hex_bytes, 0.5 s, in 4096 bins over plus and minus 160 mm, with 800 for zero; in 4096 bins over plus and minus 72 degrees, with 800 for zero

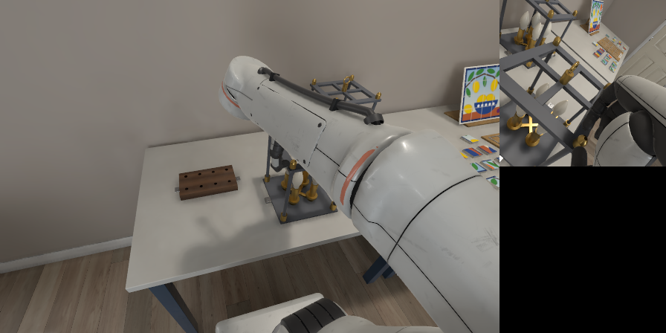R 121 413 448, 4 100 3, 91 -5 41, 15, tips 24 40 154, 25 93 157, 9 62 105, -14 57 94, -30 56 85. Base. Head -14 43. Camera 1496, 0 68 73, 100 0 0

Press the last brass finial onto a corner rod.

7FD806811800800800F187FE8447F68067AE802800800800800800800800800800800800800800800
